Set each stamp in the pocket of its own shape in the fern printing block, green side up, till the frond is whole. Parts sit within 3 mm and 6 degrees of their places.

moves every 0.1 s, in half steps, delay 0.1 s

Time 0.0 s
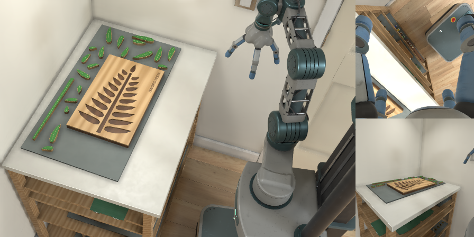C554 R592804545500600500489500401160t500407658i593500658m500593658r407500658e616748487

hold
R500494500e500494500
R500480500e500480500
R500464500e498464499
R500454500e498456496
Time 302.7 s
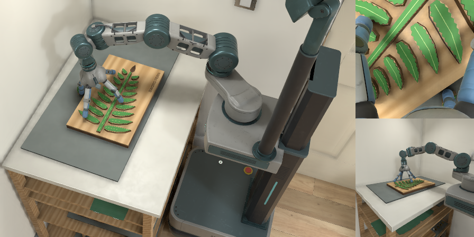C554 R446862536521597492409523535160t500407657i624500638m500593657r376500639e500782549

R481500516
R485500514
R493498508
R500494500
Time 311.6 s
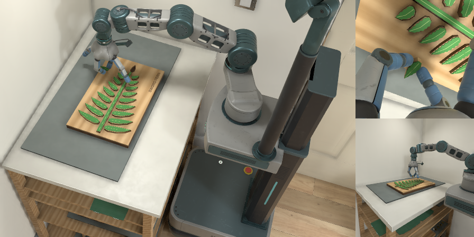C554 R451852565500600501437500422015t500483657i614500646m500517658r386500646e521778559

R557500523500584500500
R557500523498584499500
R554502523498584499500
R555502524500584500500
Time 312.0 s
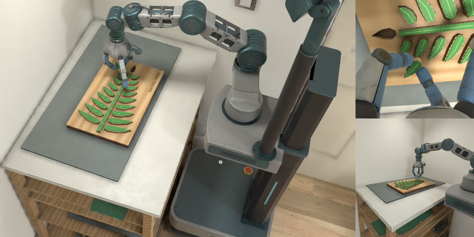C554 R463853570499600501404500474015t500483657i614500646m500517658r386500646e532774560

R554508523500582500500e549492504
R550514521500576500500e545496504
R539514517498558499500e532500505
R526510511498538499500
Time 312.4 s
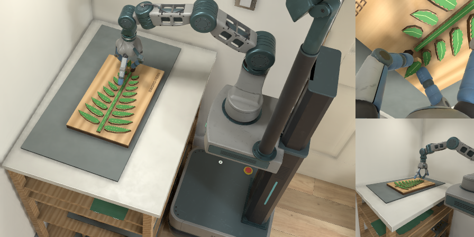C554 R474855575500600502405499531015t500483657i614500646m500517658r386500646e542771561

R513504506500520500500
hold
hold
hold
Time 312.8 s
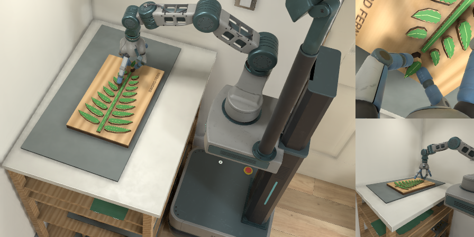C554 R477856576500600501410499543015t500483657i614500646m500517658r386500646e545771562

R498512499500498500500
R498524499
R500526500499498502500
R500516500
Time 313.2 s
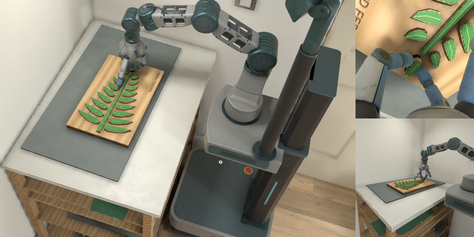C554 R476859575500600501409499542015t500483657i614500646m500517658r386500646e544772562

R502510501
R500508500
hold
Rt500502500m500495498
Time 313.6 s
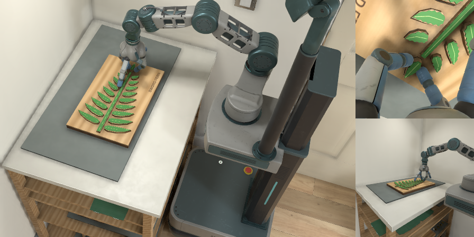C554 R476861576499600501409499542015t500483657i614500646m500517658r386500646e544773562

Rt500501500m500498499
Rt500499500m500501500
Rt500496500m500503500
Rm500504500
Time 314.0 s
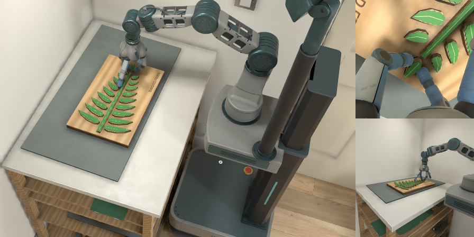C554 R476861576499600501409499542016t500483658i614500646m500518658r386500646e544773562

Rm500503500
Rt500497500
Rm500502500
hold
Rt500498501
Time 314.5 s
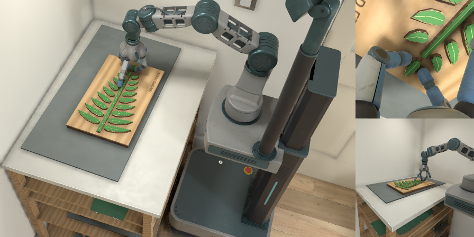C554 R476861576499600501409499542022t500479657i614500646m500521657r386500646e544773562

Rm500502501
hold
Rm500501501
R500500500t500496501i503500498m500503500r497500498
R500490500t500495501i506500495r494500496
R500476496t500492500i507500494m500506499r494500496
R504464481500494500500t500484499i506500495m500516499r494500495
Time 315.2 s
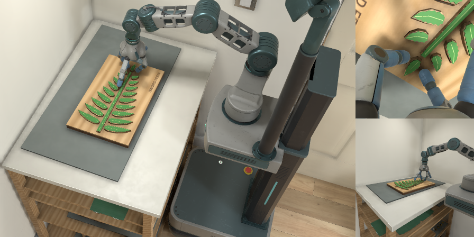C554 R476860576499600501409499542030t500475658i618500643m500524658r382500643e544772562

R510458464501486498500t500476500i504500496m500526500r495500496
R518442443501478498500t500471500i503500498m500533500
R524428426500472500500t500465500m500537500
R526420418500468500500i501500499e538458460
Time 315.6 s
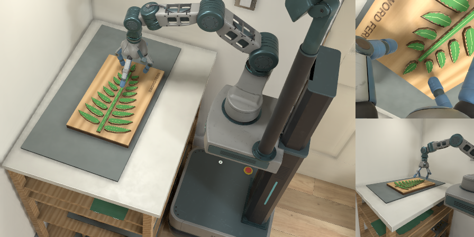C554 R479849566499600501405499530090t500445658i623500639m500554658r376500638e548766558

R526418415499466497500e534464462
R525418417499468497500
R525418417499468497500
R526418415499468497500
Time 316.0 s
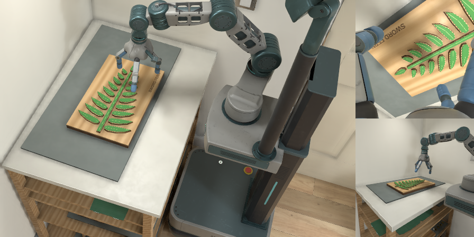C554 R484832549499600501400499507130t500425658i624500638m500574658r376500638e556757550

R526418415498468499500
R524422418498468499500e515462486
R522428425499470497500e506460494
R516444442499476497500e500468500
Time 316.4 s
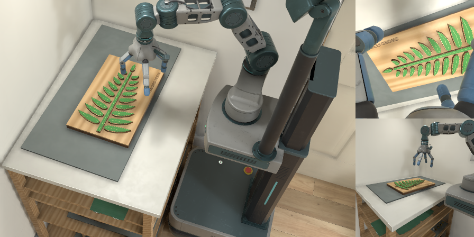C554 R490815531499600501401499483130t500425658i624500638m500574658r376500638e561749545

R512462461499484497500e497480501
R508480479
hold
hold
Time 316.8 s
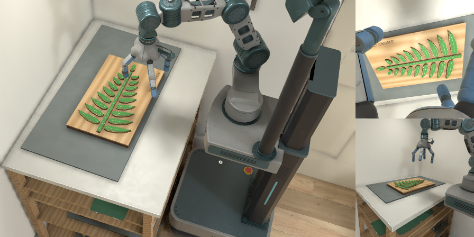C554 R492808524500600500404500474130t500425658i624500638m500574658r376500638e561744545

R499500502
hold
hold
hold
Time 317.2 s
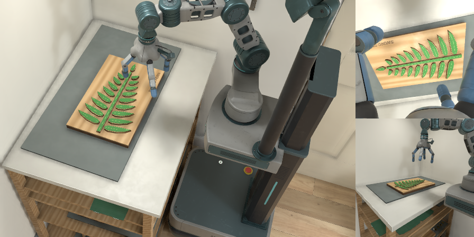C554 R492808524500600500404500474130t500425658i624500638m500574658r376500638e561744545

hold
hold
hold
hold
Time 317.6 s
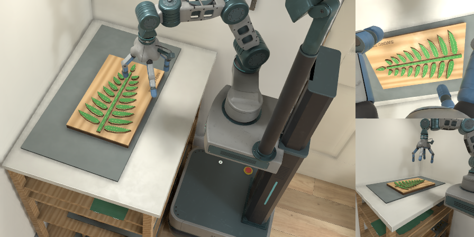C554 R492808524500600500403500474130t500425658i624500638m500574658r376500638e561744545

hold
hold
hold
hold
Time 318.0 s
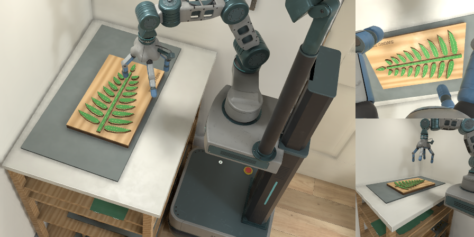C554 R492808524500600500403500474130t500425658i624500638m500574658r376500638e561744545

done
